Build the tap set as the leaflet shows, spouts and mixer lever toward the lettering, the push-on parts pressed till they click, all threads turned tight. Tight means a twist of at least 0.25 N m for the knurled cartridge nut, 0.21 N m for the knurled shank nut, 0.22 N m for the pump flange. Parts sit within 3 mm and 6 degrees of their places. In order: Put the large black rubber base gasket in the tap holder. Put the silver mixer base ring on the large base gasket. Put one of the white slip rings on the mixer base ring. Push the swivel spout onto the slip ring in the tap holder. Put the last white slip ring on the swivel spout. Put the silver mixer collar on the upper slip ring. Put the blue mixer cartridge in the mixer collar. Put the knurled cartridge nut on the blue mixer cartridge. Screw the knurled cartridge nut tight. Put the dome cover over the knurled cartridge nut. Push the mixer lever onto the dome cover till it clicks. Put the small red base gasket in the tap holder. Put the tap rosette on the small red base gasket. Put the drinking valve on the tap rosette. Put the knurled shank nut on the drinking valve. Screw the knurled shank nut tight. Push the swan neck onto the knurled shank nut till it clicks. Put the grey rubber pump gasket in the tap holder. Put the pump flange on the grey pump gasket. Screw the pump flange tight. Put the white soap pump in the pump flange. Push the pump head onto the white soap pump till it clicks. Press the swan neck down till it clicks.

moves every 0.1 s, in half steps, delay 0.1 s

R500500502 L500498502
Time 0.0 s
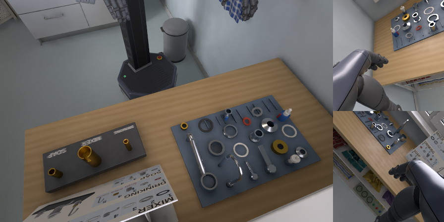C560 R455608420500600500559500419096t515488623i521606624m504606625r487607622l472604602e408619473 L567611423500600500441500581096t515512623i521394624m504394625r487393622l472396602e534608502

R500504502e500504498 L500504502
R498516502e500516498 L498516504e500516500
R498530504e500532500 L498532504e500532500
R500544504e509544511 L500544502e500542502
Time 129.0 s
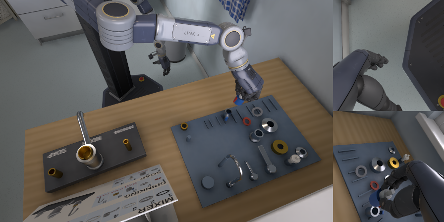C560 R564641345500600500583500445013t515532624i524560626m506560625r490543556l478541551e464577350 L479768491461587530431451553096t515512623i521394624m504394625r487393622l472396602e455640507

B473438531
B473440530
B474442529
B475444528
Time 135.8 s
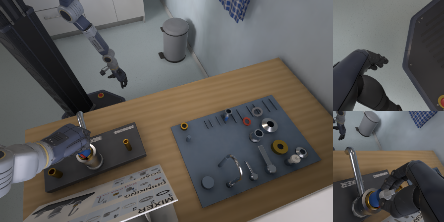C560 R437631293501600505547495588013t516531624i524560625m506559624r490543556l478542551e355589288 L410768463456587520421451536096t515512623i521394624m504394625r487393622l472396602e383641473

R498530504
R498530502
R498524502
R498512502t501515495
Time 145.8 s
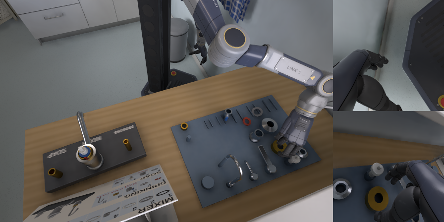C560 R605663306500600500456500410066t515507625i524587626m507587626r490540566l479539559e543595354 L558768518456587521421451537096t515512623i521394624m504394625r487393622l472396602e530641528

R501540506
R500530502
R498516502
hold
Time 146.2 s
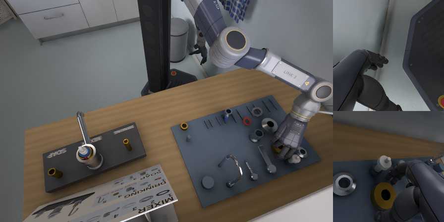C560 R605671306500600500456500410066t515507625i524587626m507587626r490540566l479539559e545599356 L558768518456587521421451537096t515512623i521394624m504394625r487393622l472396602e530641528

hold
Rt500503500i500497500m500496500
Ri500496500m500495500
Rt500504500m500495500
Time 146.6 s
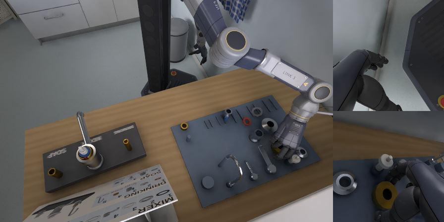C560 R605671306500600500456500410061t515508625i524585626m507584626r490540566l479539559e545599356 L558768518456587521421451537096t515512623i521394624m504394625r487393622l472396602e530641528

Rt500503500i500496500m500495500
Rt500503500i500496500m500494500
Rt500503500i500495500m500494500
Rt500504500i500495500m500499500
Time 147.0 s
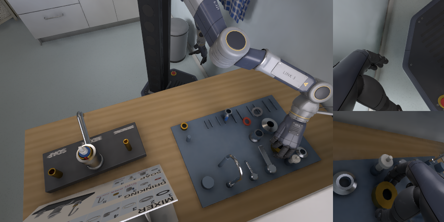C560 R605671306500600500456500410052t515512625i524580626m507578626r490540566l479539559e545599356 L558768518456587521421451537096t515512623i521394624m504394625r487393622l472396602e530641528

Ri500494500
Rt500499500i500494500
Rt500505499i499497499m500496499
Rt501518497i499492498m499490497r500500497l500501498
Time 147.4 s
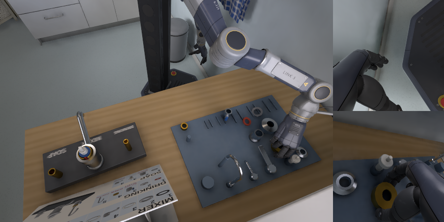C560 R605671306500600500456500410050t515512625i524576626m507577626r490540566l479539559e545599356 L558768518456587521421451537096t515512623i521394624m504394625r487393622l472396602e530641528

Rt502531493i498487497m499485495l501500497
Rt503532492i498485497m499485495r500500497l501500497
Rt503533492i498483496m500484495r500500497l501500498
Rr500500497l500500498
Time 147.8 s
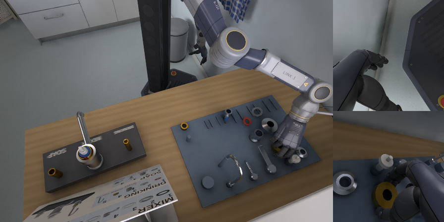C560 R605671306500600500456500410046t515515624i524576625m505576625r490540563l479539556e545599356 L558768518456587521421451537096t515512623i521394624m504394625r487393622l472396602e530641528

Rt502532492r500500497l500500498
Ri498483497r500500497l500500498
hold
Rr500501497l500501498
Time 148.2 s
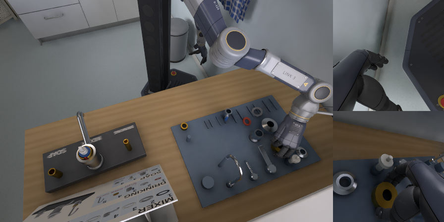C560 R605671306500600500456500410046t515515624i524576625m506575625r491540559l479539554e545599356 L558768518456587521421451537096t515512623i521394624m504394625r487393622l472396602e530641528

hold
hold
Rr499501499l500501499
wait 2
R500468502m500484496r500502499l500501499
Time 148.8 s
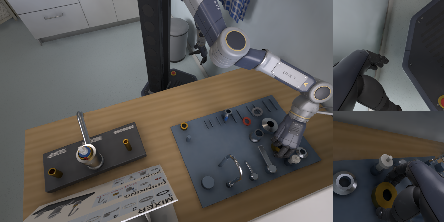C560 R605671306500600500456500410046t515515624i524576625m506575625r490541557l478541552e545599356 L558768518456587521421451537096t515512623i521394624m504394625r487393622l472396602e530641528

R500436502e488468481
R498414500
R496404502
R498400502
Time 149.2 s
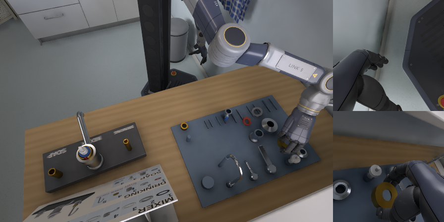C560 R605654306500600500456500410046t515515624i524576625m506575625r490543556l478542551e542591352 L558768518456587521421451537096t515512623i521394624m504394625r487393622l472396602e530641528

R500400502
R500402502e497450488
R498404502e499448490
R498418502e504460496
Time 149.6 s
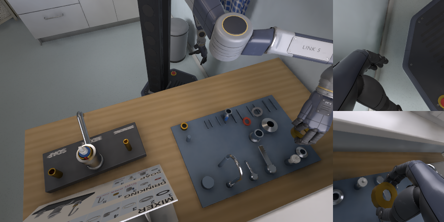C560 R605633306500600500456500410046t515515624i524576625m506575625r490543556l478542551e540581349 L558768518456587521421451537096t515512623i521394624m504394625r487393622l472396602e530641528

R498438502e502468498
R500466502
hold
R498498502
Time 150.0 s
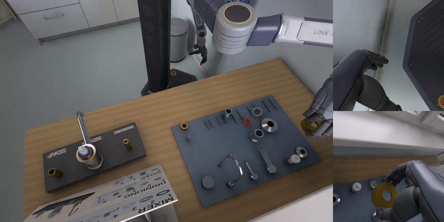C560 R605624306500600500456500410046t515515624i524575625m506575625r490543556l478542551e540576348 L558768518456587521421451537096t515512623i521394624m504394625r487393622l472396602e530641528

hold
B500500499
B500499492
B499497480
B497495466
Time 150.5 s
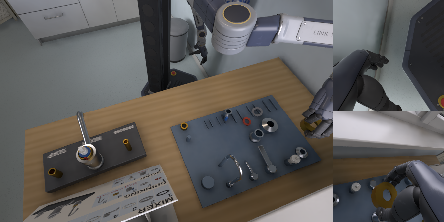C560 R602624304500600500455500411046t515515624i524575625m506575625r490543556l478542551e536576347 L558769517456587522422451539096t515512623i521394624m504394625r487393622l472396602e531641528

B496493453
B495492442
B495491434
R498498502500498500500 B494490430
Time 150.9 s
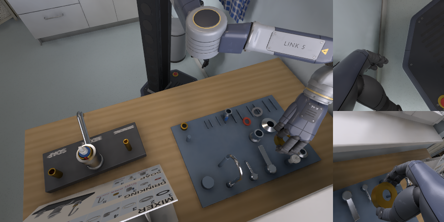C560 R572624290500600500441500419046t515515624i524575625m506575625r490543556l478542551e511576343 L562768508460587528429451550096t515512623i521394624m504394625r487393622l472396602e537641522

B494490429
B494490431
B495491436
B495492444
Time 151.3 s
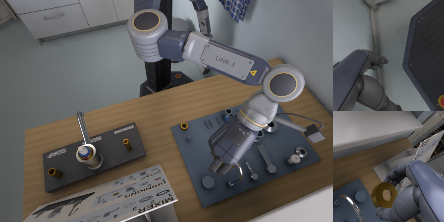C560 R522625279500600500424500435046t515515624i524575625m506575625r490543556l478542551e479576344 L564768492468587537443451566096t515512623i521394624m504394625r487393622l472396602e543641513

B496493454
B497495467
B499497481
hold
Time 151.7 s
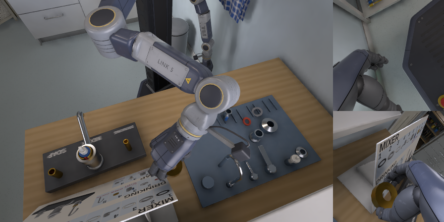C560 R499625278500600500418500443046t515515624i524575625m506575625r490543556l478542551e463576347 L563768486472587540450451571096t515512623i521394624m504394625r487393622l472396602e545641508

hold
hold
hold
hold
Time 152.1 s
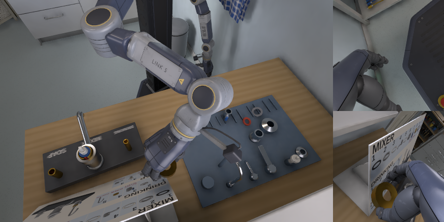C560 R499625278500600500418500443046t515515624i524575625m506575625r490543556l478542551e463576347 L563769485472587540450451572096t515512623i521394624m504394625r487393622l472396602e545641508

hold
hold
hold
R484496500500484500500
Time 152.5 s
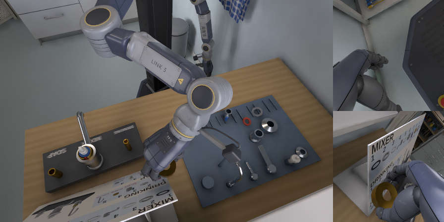C560 R499624278500600500418500443046t515515624i524575625m506575625r490543556l478542551e463576347 L563768485472587540450451572096t515512623i521394624m504394625r487393622l472396602e545641508

R463494495500466500500
R445492489500450500500
R434490486500438500500e395502532
R430490486500432498500e395500538
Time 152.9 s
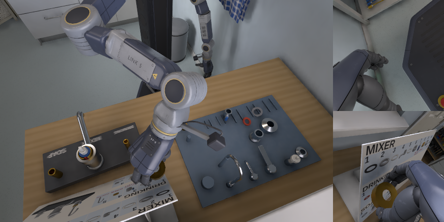C560 R488623275499600500443500418046t515515624i524575625m506575625r490543556l478542551e445577351 L563768485472587540450451572096t515512623i521394624m504394625r487393622l472396602e545641508

R431490488500430498500e400506548
R431490494500430500500e414516550
R430490503498432500500e424518551
R431490511498432498500e433518553
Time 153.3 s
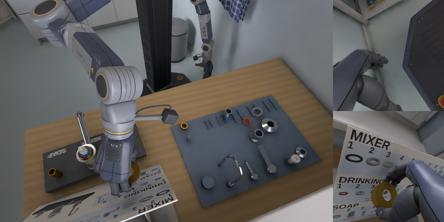C560 R472622273500600500493500400046t515515624i524575625m506575625r490543556l478542551e426579362 L563768485472587540450451572096t515512623i521394624m504394625r487393622l472396602e545640508

R429490519500430498500e444518549
R428488527500430500500
R429488535500430500500
R432490543500430500500
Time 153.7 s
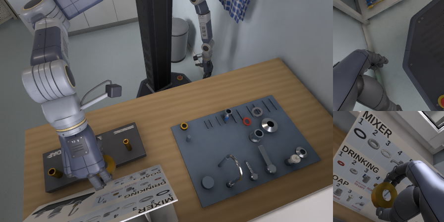C560 R454620280500600500550500414046t515515624i524575625m506575625r490543556l478542551e416584372 L563768485472587540450451572096t515512623i521394624m504394625r487393622l472396602e545641508

R432490549500430500500
R430492551500430500500
R434500550500434500500e496494502
R450530541500448502500e500502500
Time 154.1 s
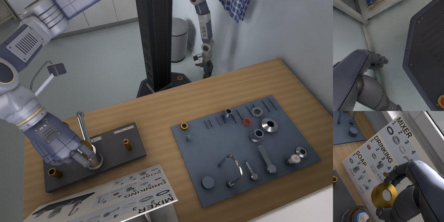C560 R441619289501600500583499444046t515515624i524575625m506575625r490543556l478542551e413586375 L563768485472587540450451572096t515512623i521394624m504394625r487393622l472396602e545641508

R467558529500464502500e506518497
R484564518502480502500e508524499
R495550507e508520499
R500528504e504512500
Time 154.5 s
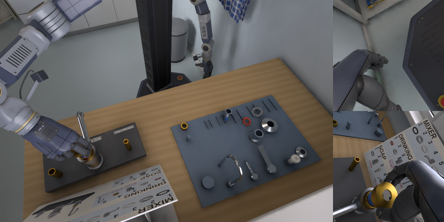C560 R436632293500600500592500460046t515515624i524575625m506575625r490543556l478542551e414590376 L563768485472587540450451572096t515512623i521394624m504394625r487393622l472396602e545641508

R502506504500500500500
hold
R500496502
R500500502
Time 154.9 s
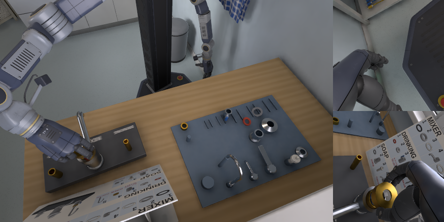C560 R437633293500600500592500460046t515515624i524575625m506575625r490543556l478542551e414591376 L563768485472587540450451572096t515512623i521394624m504394625r487393622l472396602e545641508

R502510504
R504520504
R504520504
R502514504
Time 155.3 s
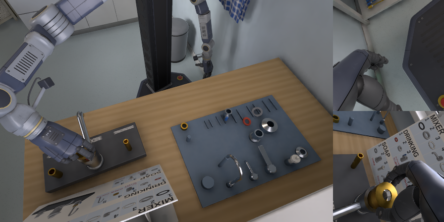C560 R437637293500600500592500460046t515515624i524575625m506575625r490543556l478542551e415593376 L563768485472587540450451572096t515512623i521394624m504394625r487393622l472396602e545641508

R500510504
R500510504
hold
hold
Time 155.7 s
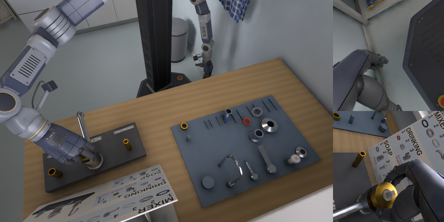C560 R437639293500600500592500460046t515515624i524575625m506575625r490543556l478542551e415594376 L563768485472587540450451572096t515512623i521394624m504394625r487393622l472396602e545641508

hold
hold
hold
R500502502
R500504502
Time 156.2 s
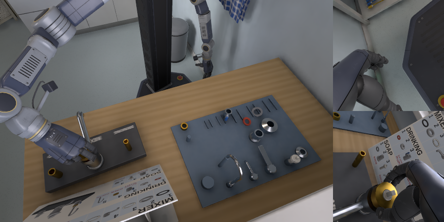C560 R437640293500600500591500460046t515515624i524575625m506575625r490543556l478542551e415594376 L563768485472587540450451572096t515512623i521394624m504394625r487393622l472396602e545641508

hold
R502500504
hold
hold
R500500502500506500500
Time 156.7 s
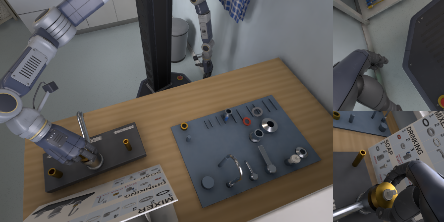C560 R437640293500600500591500460046t515514624i524575625m506575625r490543556l478542551e415594376 L563768485472587540450451572096t515512623i521394624m504394625r487393622l472396602e545641508

R500500502500518500500
R500500502500534500500
R500498502500550500500e476514542
R500498502500568500500
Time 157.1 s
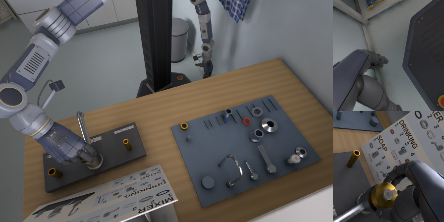C560 R437640293500600500579500438046t514515624i524575625m506575625r490543556l478542551e412597382 L563768485472587540450451572096t515512623i521394624m504394625r487393622l472396602e545641508

R500500502500582500500
R500498502500586500500
R500498502500586500500
R500498502500586500500
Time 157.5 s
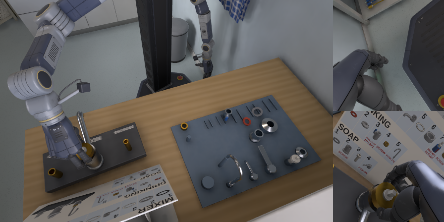C560 R437640293500600500527500404046t514515624i524575625m506575625r490543556l478542551e408600392 L563768485472587540450451572096t515512623i521394624m504394625r487393622l472396602e545641508

R500498504500586500500
R500498504500588500500
R500498504502590500500
R498498504502592502500e535500442
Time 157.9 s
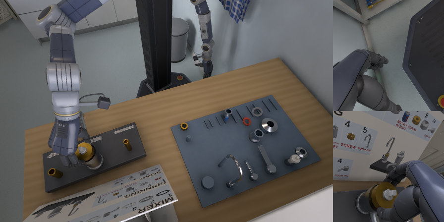C560 R437640293501600500461500408046t514515624i524575626m506576626r490543556l478542551e411601387 L563768485472587540450451572096t515512623i521394624m504394625r487393622l472396602e545641508

R498498504502594502500
R498498504502596502500e552494429
R500498504500596500500
R500498504500594500500e564488430
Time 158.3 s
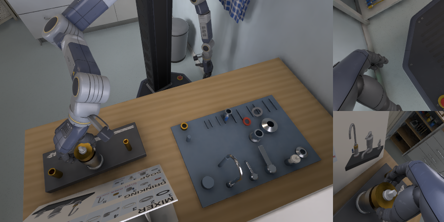C560 R436640293500600499410500457046t514515624i524575626m506575626r490543556l478542551e422601373 L563768485472587540450451572096t515512623i521394624m504394625r487393622l472396602e545641508

R500498504502594500500
R500498504502572500500
R500498504500534500500t505533492m500483494
R500496504500508500500
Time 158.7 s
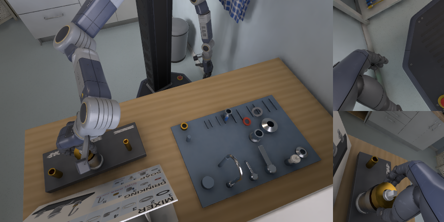C560 R436640293500600500400500506046t514515624i524575626m506575625r490543556l478542551e432599363 L563768485472587540450451572096t515512623i521394624m504394625r487393622l472396602e545641508

hold
hold
R500498502500498500500t501517498i499491499m500492498
R500498502500494500500t499500500i500499500m500500501
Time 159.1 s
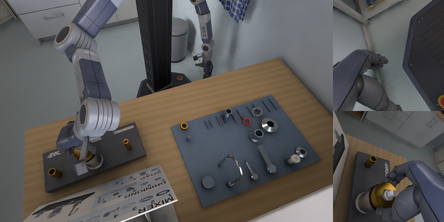C560 R436640293500600500400500506046t515514624i524575626m506575625r490543556l478542551e432599363 L563768485472587540450451572096t515512623i521394624m504394625r487393622l472396602e545641508

R500498502500486500500t500499500i500502500m500502500
R502498502500472500500t500498500i500503500m500503500
R502498502500444500500t500497500i500504500m500504500e455506536
R502498502500418500500t500494500i500507500m500507500r500499502l500499501
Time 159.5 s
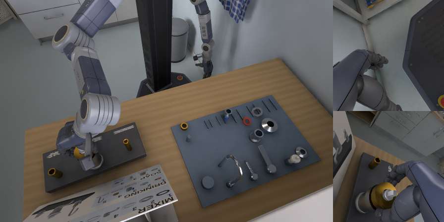C560 R436640293500600500402500481053t515511625i524579626m506579626r490543556l478542551e427600367 L563768485472587540450451572096t515512623i521394624m504394625r487393622l472396602e545641508

R500498504500406500500t500497500i500505500r500497503l501497503e434508567
R500498504500404498500t500499500r500498506l500499504
R502498504500404498500t500501500m500500499r500499504l500499503e446504571
R502498504500406498500t500502500i499500500l501499505
